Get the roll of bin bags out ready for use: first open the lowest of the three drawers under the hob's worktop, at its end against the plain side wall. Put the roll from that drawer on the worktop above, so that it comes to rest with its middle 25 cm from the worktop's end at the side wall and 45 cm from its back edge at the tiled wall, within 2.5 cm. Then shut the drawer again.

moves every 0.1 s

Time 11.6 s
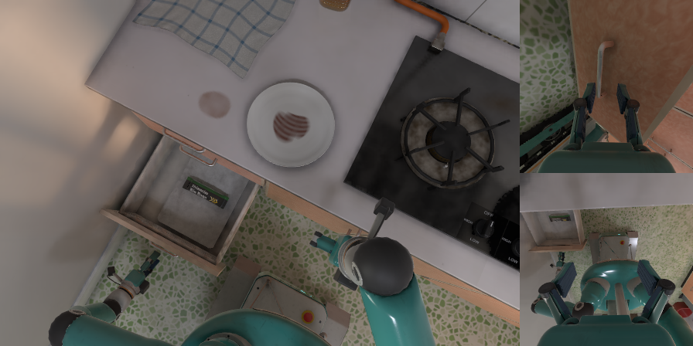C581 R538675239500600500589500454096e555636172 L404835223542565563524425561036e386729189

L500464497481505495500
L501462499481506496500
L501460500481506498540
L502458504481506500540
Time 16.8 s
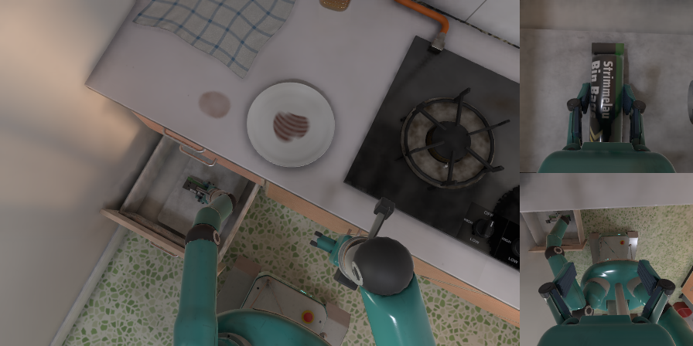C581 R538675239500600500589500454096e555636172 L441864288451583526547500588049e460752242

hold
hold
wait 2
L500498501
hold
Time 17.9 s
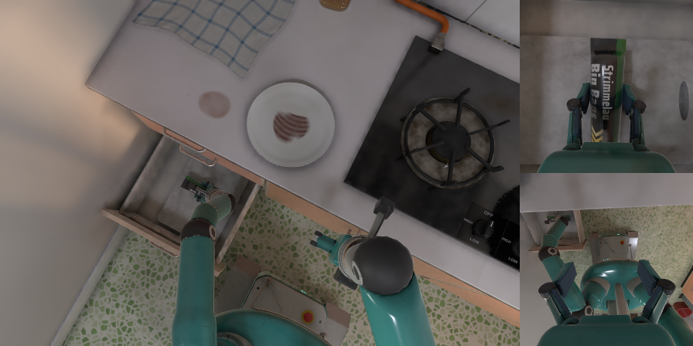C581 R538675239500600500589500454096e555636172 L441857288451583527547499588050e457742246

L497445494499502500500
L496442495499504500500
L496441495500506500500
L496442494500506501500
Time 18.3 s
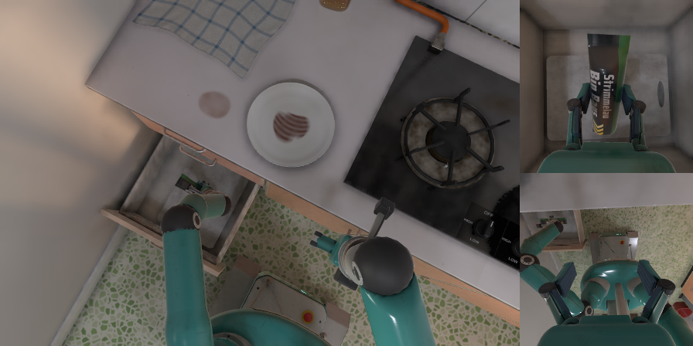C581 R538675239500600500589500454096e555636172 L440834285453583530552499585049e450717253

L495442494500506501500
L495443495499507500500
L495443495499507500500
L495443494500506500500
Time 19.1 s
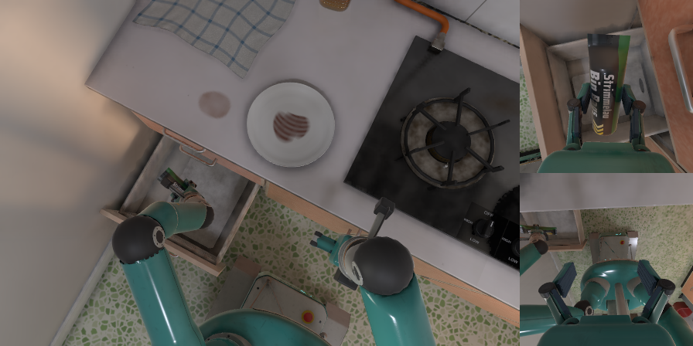C581 R538675239500600500589500454096e555636172 L436786281459583538568500573049e442670243

L496443494500506500500
L496442494500507500500
L495442494500507500500
L495443495500507500500
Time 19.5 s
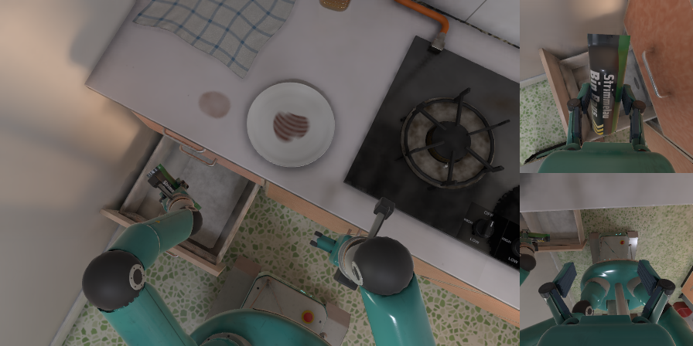C581 R538675239500600500589500454096e555636172 L434762278463583542575500566049e440649227

L495443495500506500500
L496443495500506500500
L496442495500507500500
L496442496500507500500
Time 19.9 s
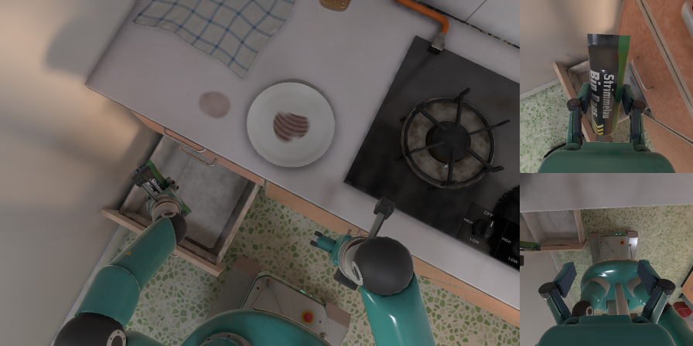C581 R538675239500600500589500454096e555636172 L432739276468583546581500558049e439634205

L497442498500507500500
L498442499500507500500
L499442501500507500500
L500442503500507500500
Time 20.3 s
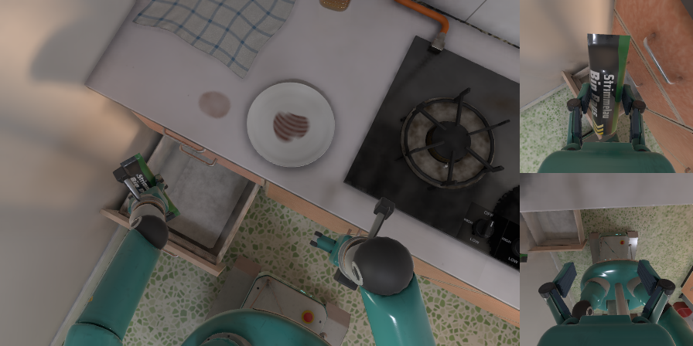C581 R538675239500600500589500454096e555636172 L431715275472583549587500550049e439628187

L502442505500506500500
L504443509500506500500
L505446511500507500500
L505457510500506500500
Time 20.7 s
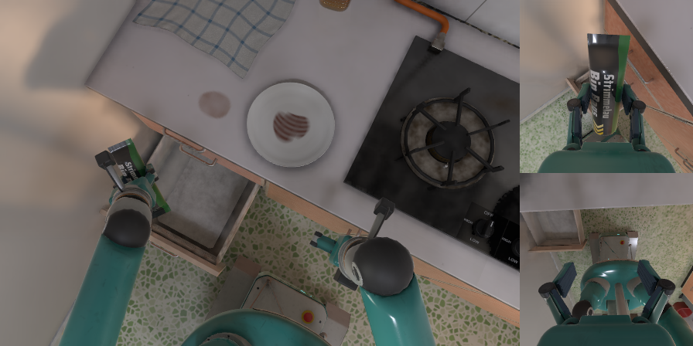C581 R538675239500600500589500454096e555636172 L433691279477583551591500541049e439627179

L504469506501504500500
L502484503
L500494501
hold
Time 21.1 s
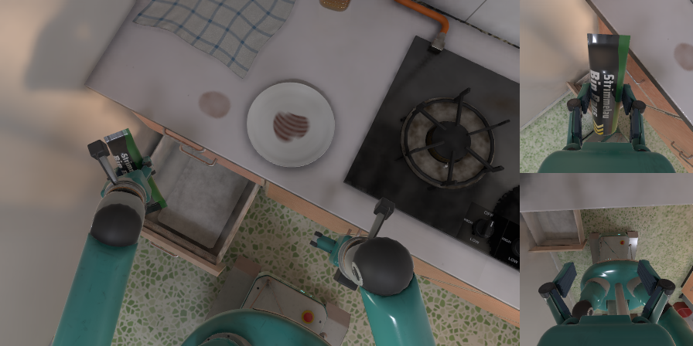C581 R538675239500600500589500454096e555636172 L434684280479583552593500538049e439627179

hold
hold
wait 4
L509492512499500500500
L520486525498500499500
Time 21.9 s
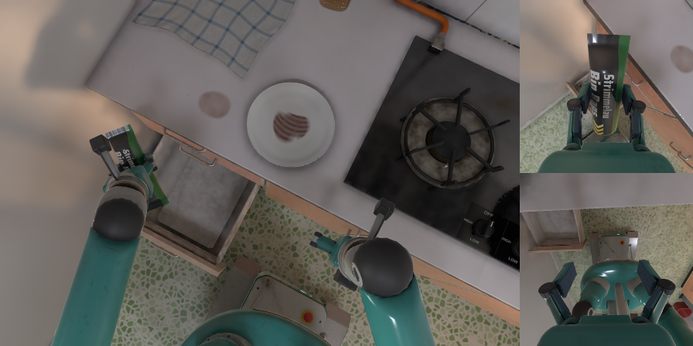C581 R538675238500600500589500454096e555636172 L436682284479583551593500538049e439627181

L529482535497500499500
L532480539498500499500
L533481541498500499500
L533486542498500499500
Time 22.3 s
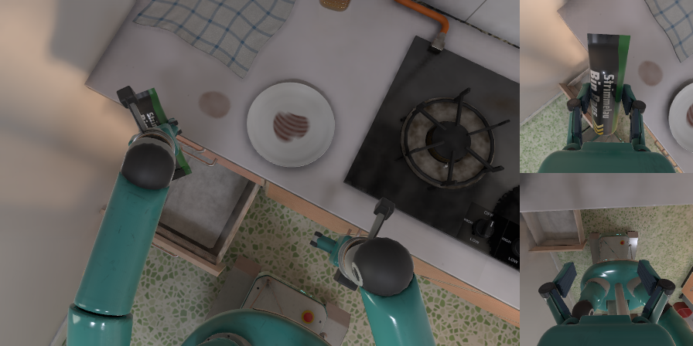C581 R538675239500600500589500454096e555636172 L450675301480586547592500538049e445631201

L530493542499500499500
L527500539
L523509536
L520516534
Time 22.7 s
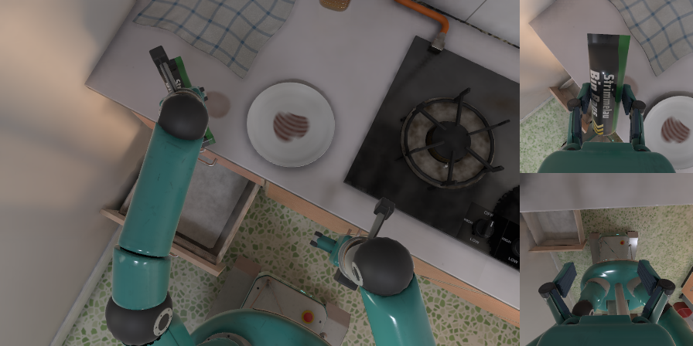C581 R538675239500600500589500454096e555636172 L461677317481587546592500538049e455639220

L513519529
L507519522
L500517516
L496516513500500500500
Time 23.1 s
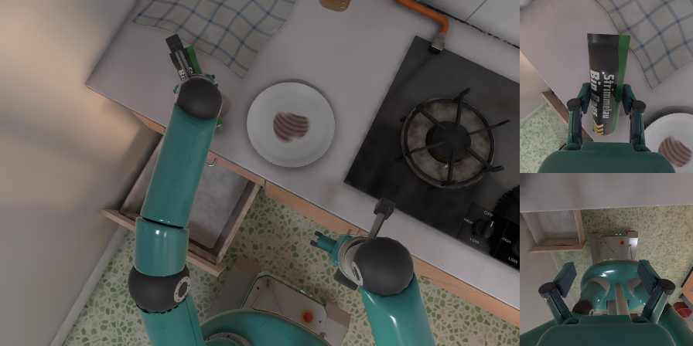C581 R538675239500600500589500454096e555636172 L464686327481587546592500538049e460647230

L494515512
L495514511
L495512510
L496511508
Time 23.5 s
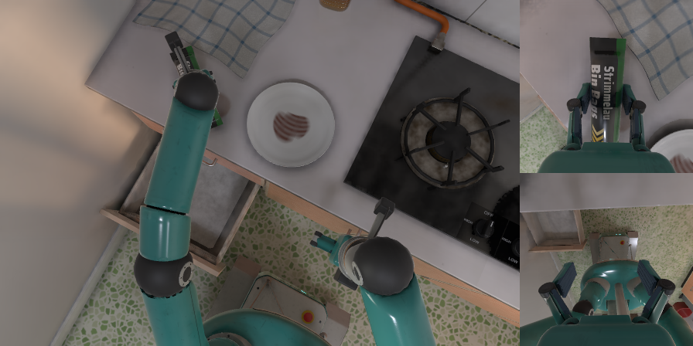C581 R538675239500600500589500454096e555636172 L461693331481587546592500538050e460651234

L497510507
L497510505
L498506503
hold
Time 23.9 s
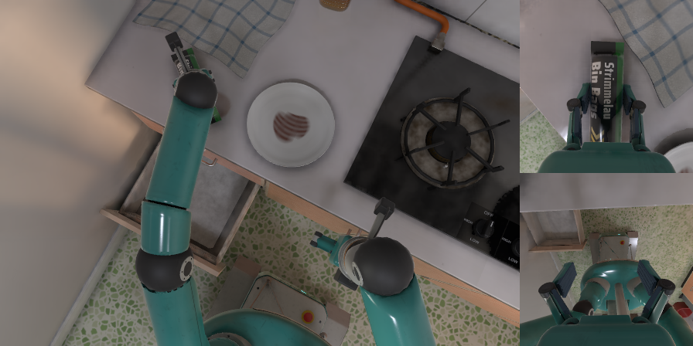C581 R538675239500600500589500454096e555636172 L461696333481586546592500538050e460653236

hold
hold
L500501500500500500532
hold
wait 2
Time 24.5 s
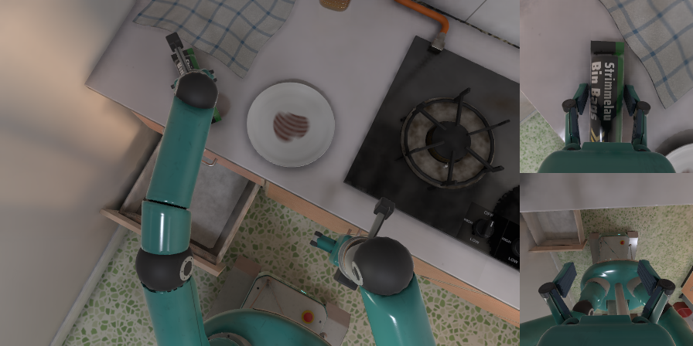C581 R538675239500600500589500454096e555636172 L461697334481586546592500538065e460654236

hold
L500498499
hold
hold
hold
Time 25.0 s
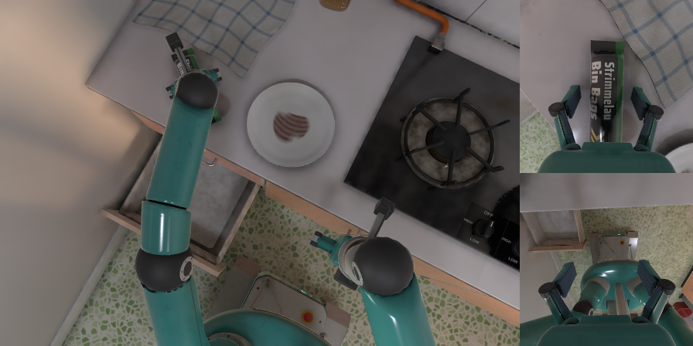C581 R538675239500600500589500454096e555636172 L461697333481586546592500538082e460653236

L502482494
L502465487
L494457477500500499500
L484464469500499497500
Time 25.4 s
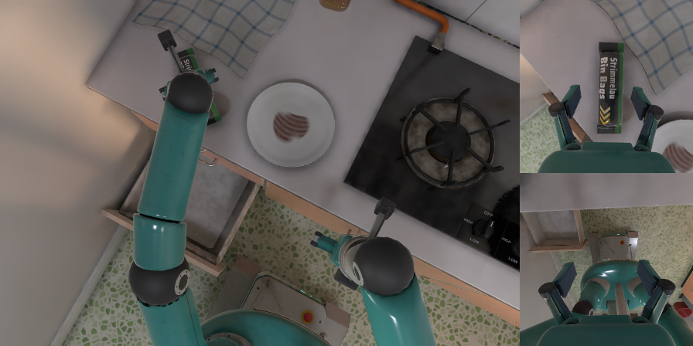C581 R538675239500600500589500454096e555636172 L459684326482587546592499538082e459649232

L473479463501498495500
L465494459502497493500
L461505458502497492500
L462510458501497491460
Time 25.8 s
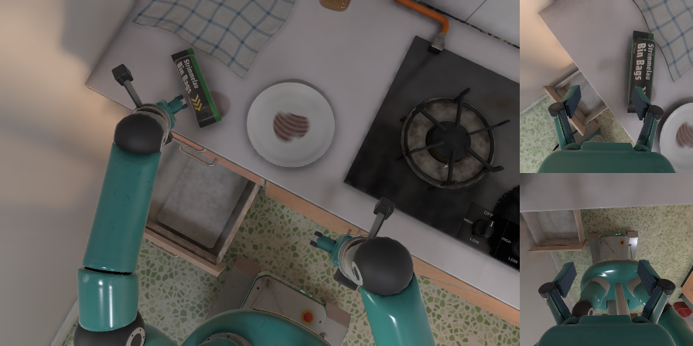C581 R538675239500600500589500454096e555636172 L445682309489587549590488542082e446636212

L465515458501497491460
L466519458501496492460
L469523459501496492460
L472528460501497492460
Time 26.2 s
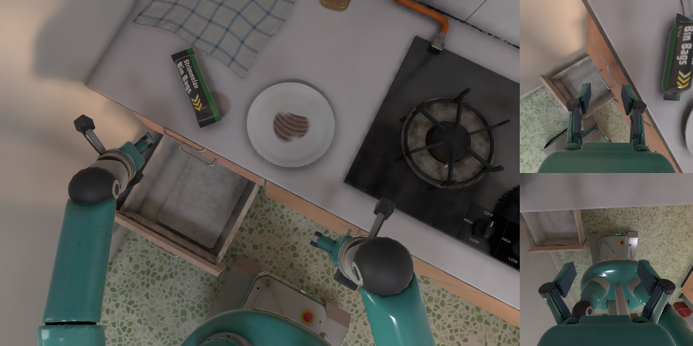C581 R538675239500600500589500454096e555636172 L431692292497586551586476546044e439630194

L476532461502497492460
L479536462502497492464
L482539464501496492500
L484542467501496492500
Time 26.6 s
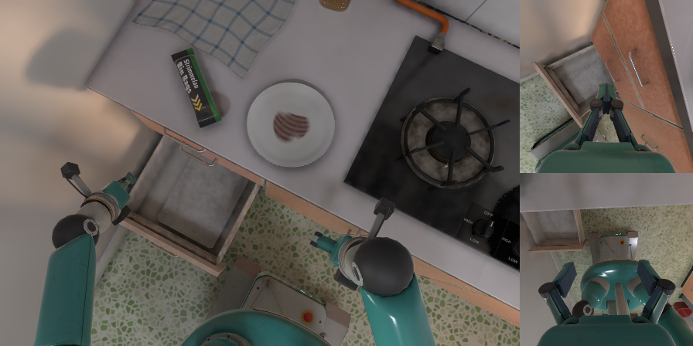C581 R538675239500600500589500454096e555636172 L422708276505585553579464549000e439627184

L487542469501497492500
L489541470501497493500
L490540471502497493500
L491540472502498493500
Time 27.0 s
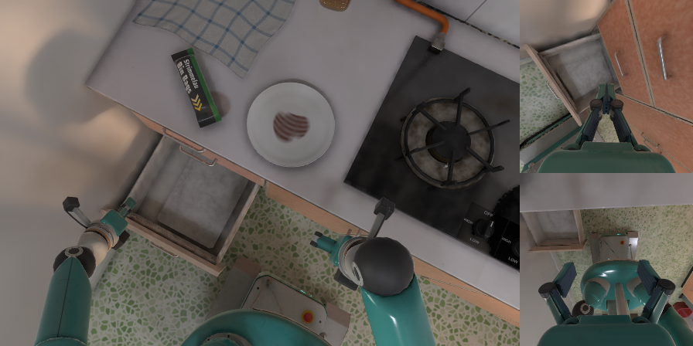C581 R538675239500600500589500454096e555636172 L417727263512582556572454552000e438628186

L490541471502498493500
L489543470502497492500
L488544469502496492500
L488545469501497493500
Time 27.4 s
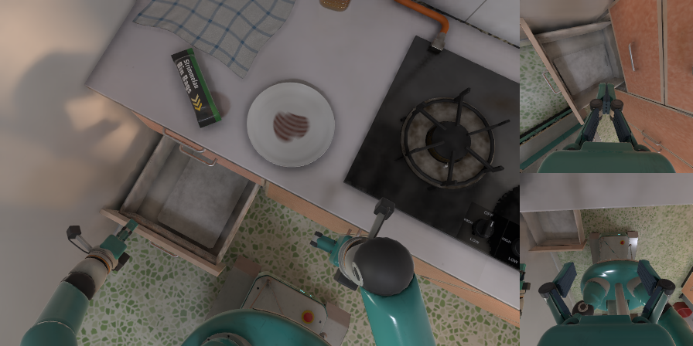C581 R538675239500600500589500454096e555636172 L412746250519579559564445554000e428634193

L489545469501497493500
L489545469502497492500
L489544469502497492500
L489544469502497492500
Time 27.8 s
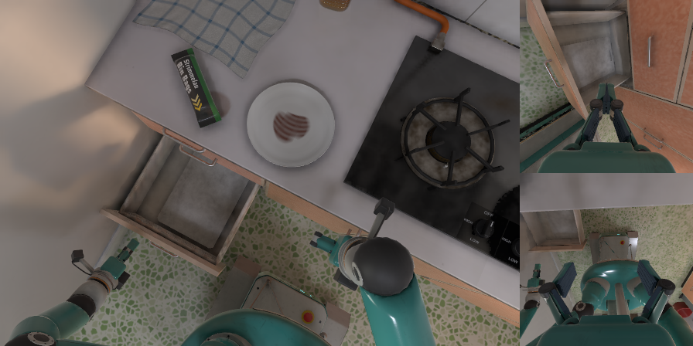C581 R538675239500600500589500454096e555636172 L408765237525574562554436554000e409649197

L489546469502496492500
L490547471501496492500
L491548474501497492500
L493550479502497492500
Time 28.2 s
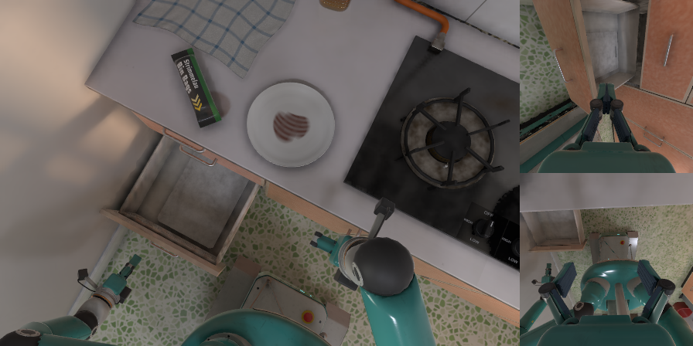C581 R538675239500600500589500454096e555636172 L403787225531569566543428555000e392672193

L496553486502496493500
L499554494501496493500
L503554502501497492500
L505552508501497493500
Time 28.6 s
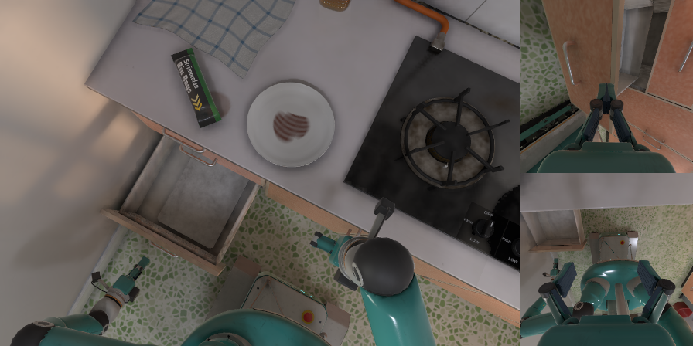C581 R538675239500600500589500454096e555636172 L404810223536563569531422554000e383699190

L505541509501498496500
L503528507
L502514503500499500500
hold
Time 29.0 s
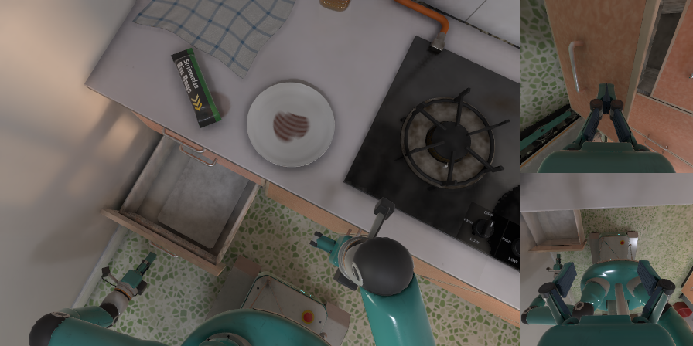C581 R538675239500600500589500454096e555636172 L405821226537561570528421554000e384714191

hold
hold
L504502510
L509506519
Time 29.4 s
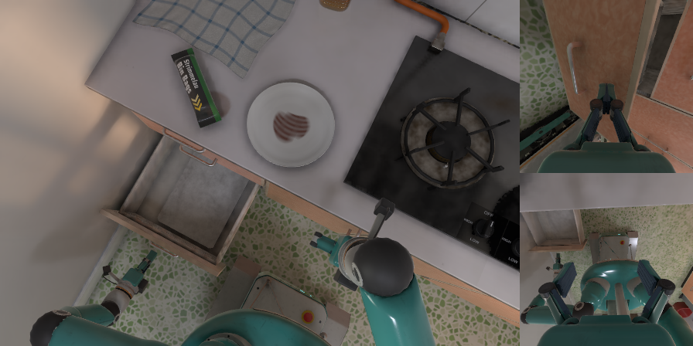C581 R538675238500600500589500454096e555636172 L406822229536561570528421554000e384714192

L512508523
L512506523
L513503525
L515501529
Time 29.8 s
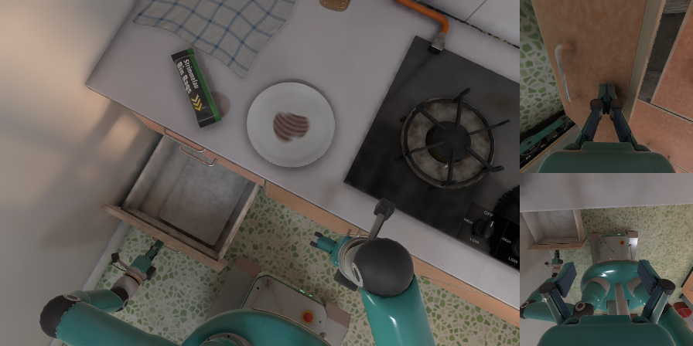C581 R538675238500600500589500454096e555636172 L411824239536561570528421554000e387717200

L518500534
L520499538
L523499542
L524498544
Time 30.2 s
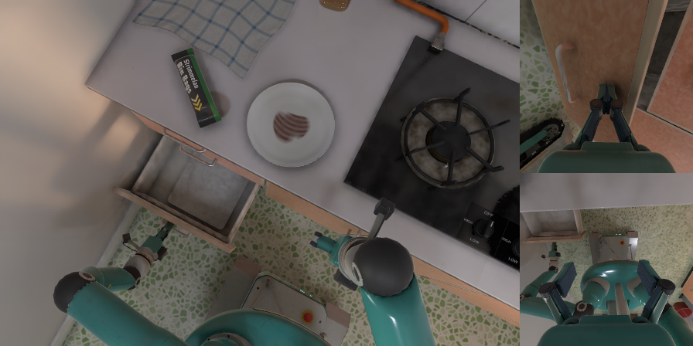C581 R538675239500600500589500454096e555636172 L420825255536562570528421555000e393717213

L525498546
L524498546
L524499546
L524499546
